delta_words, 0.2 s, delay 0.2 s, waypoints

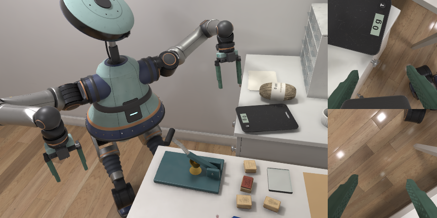R -370 684 623, 0 100 0, 88 0 47, 80. L 222 653 1039, 8 95 -31, -95 -3 -32, 80. Camera 816, -6 59 81, 100 10 0

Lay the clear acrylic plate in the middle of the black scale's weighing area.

R right 0 L right 24 down 12 near 20 tipnear 8 cw 4 tipright 3
